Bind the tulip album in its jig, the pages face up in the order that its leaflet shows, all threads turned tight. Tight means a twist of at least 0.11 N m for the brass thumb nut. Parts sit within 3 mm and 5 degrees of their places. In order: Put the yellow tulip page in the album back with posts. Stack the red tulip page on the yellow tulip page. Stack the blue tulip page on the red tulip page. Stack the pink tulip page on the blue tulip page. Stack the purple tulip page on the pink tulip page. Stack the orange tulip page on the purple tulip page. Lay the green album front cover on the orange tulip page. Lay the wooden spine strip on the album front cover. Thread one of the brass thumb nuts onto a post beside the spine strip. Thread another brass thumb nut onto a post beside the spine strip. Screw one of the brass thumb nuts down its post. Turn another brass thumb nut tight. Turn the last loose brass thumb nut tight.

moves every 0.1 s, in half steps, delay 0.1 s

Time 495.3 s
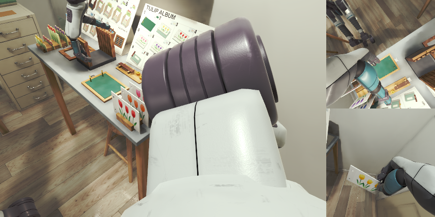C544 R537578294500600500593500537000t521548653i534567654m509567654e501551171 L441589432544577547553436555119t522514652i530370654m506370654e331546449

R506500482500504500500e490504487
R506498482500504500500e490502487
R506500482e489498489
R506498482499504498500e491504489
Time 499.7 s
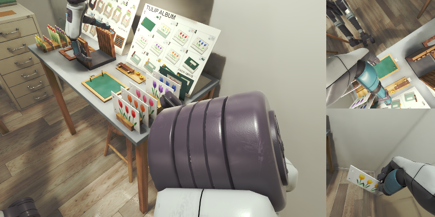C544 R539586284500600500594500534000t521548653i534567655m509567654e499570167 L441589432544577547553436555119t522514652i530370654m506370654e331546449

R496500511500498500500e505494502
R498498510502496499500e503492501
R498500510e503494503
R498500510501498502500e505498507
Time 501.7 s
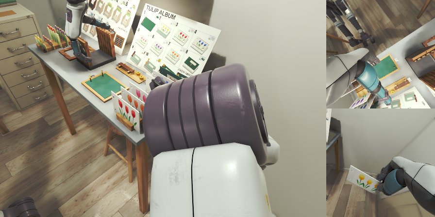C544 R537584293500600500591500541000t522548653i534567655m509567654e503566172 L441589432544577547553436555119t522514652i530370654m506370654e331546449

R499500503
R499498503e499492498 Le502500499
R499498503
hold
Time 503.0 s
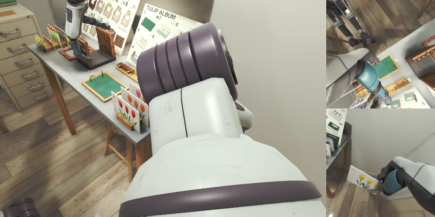C544 R529584313496600497587505549000t522548653i534567655m509567654e517564191 L441589432544577547553436555119t522514652i530370654m506370654e331546449

R463496596496488506500e550490607
R463498596496488506500e544492607
R462500599496488506500e538492610
R462500599496488506500e532492610
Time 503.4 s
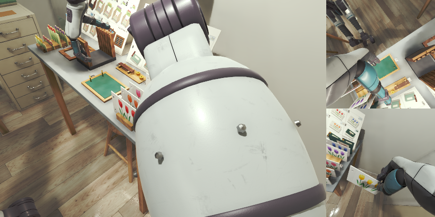C544 R520584334491599493582511556000t522548653i534566655m509567654e527562215 L441589432544577547553436555119t522514652i530370654m506370654e331546449

R463498596496488506500e525490609
R463496596497488508500e519490610
R461498597497488508500e513490607
R462498599498488505500
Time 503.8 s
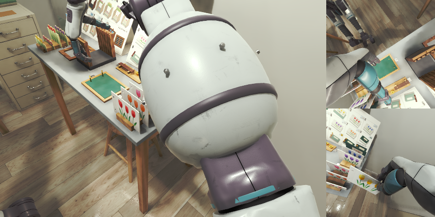C544 R512583355487598488576518562000t522548653i534566655m509567654e531560239 L441589432544577547553436555119t522514652i530370654m506370654e331546449

R462500599496488506500
R461502597495488509500
R460504595494490511500e492494608
R458508594490492513500e487490606
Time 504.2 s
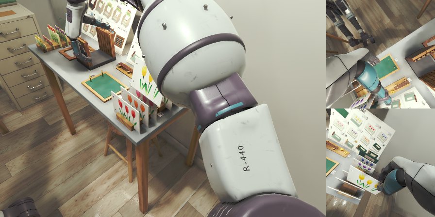C544 R503583376481597482569526568000t522548653i534566655m509567654e531558263 L441589432544577547553436555119t522514652i530370654m506370654e331546449

R457514592484494518500e479494618
R455520587479494522500e472498618
R457528577478496525500e470486602
R461526567478500525500e467474590
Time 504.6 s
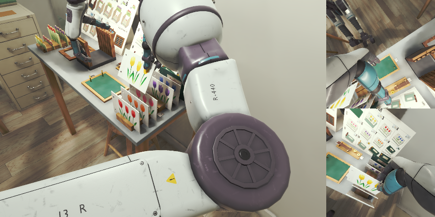C544 R492587394468588466560547565000t522548653i534566655m509567654e525556288 L441589432544577547553436555119t522514652i530370654m506370654e331546449

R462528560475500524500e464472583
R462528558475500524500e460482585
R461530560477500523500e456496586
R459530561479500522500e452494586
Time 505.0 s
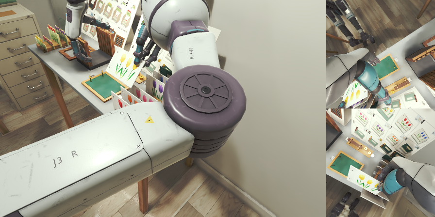C544 R483593406453573450549569553000t522548653i534566655m509567654e516553307 L441589431544577547553436555119t522514652i530370654m506370654e331546449

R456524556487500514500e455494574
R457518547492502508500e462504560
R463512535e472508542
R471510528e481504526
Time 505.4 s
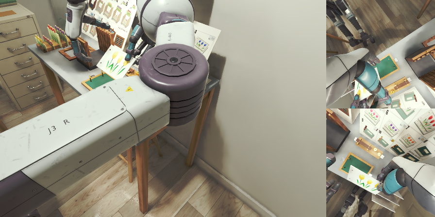C544 R474597417447564445544577547000t522548653i534566655m509567654e508553321 L441589432544577547553436555119t522514652i530370654m506370654e331546449

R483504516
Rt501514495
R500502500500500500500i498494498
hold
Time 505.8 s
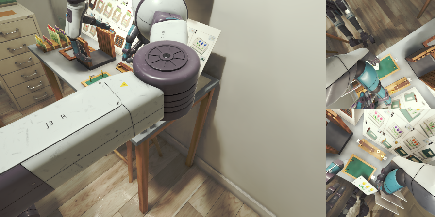C544 R472598419447565445544576547000t522553652i534564654m508563653e506553322 L441589432544577547553436555119t522514652i530370654m506370654e331546449

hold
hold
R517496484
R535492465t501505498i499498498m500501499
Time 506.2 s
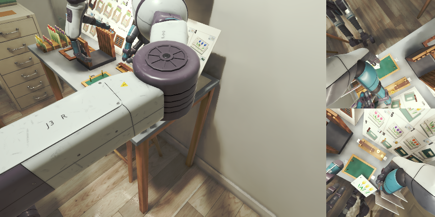C544 R473598418447565445544576547000t522553652i533564654m508563653e507553321 L441589432544577547553436555119t522514652i530370654m506370654e331546449

R546490445505500496500t500495500i500506500m501507501
R545492433509500492500t500488501i501511500m501511502e549488422 L500502496501502502500
R530494428517500484500t499488502i501510501m500510502e552482408 L496512486497504508500
R509500431524500479500t500492502m500506501e549482401 L493524475493508514500
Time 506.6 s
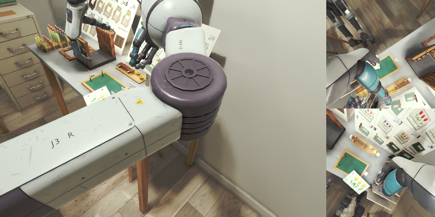C544 R482597404452572450549569553009t521544652i534573654m509573654e517551305 L441590430543578545555438555119t522514652i530370654m506370654e332547449

R500502435527500476500t500497501e543488401 L493536464490512517500
R500502435527500476500e535486404 L491544458488514523500
R500504435527500476500e530488407 L491550454487514525500
R500506435525500476500 L491550454487514525500
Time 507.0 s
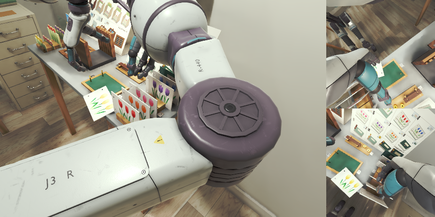C544 R483598391468589467560546565015t521541653i534575655m509576654e525548284 L438599421534587534569452553119t522514652i530370654m506370654e339547450

R500508433525500476500 L490550452487514525500
R500506435527500476500 L491548454486514523500
R498506434527500476500 L493556459488512523500
R498508434525500476500 L497562467491510519500
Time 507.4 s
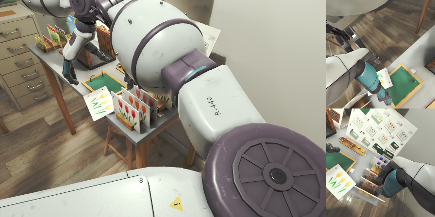C544 R483599377485598486567520572015t521541653i534575655m509576654e529548264 L436611411521595523582470549119t522514652i530370654m506370654e349551451

R499512437523500477500e507502425 L500564480493508514500e534520503
R500518444521500478500 L504560494495506509500
R499528463513500486500 L506550504
R499534483 L505540507
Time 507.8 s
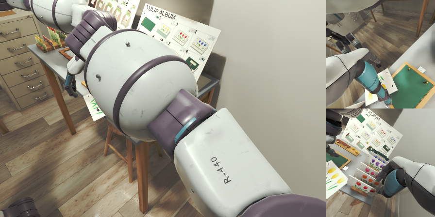C544 R484603366501600501568498573015t521541653i534575655m509576654e531551249 L436624408515597519586478547119t522514652i530370654m506370654e354556451

R501526497500500500500 L502526506
R501508502500500500500
R498500501
hold
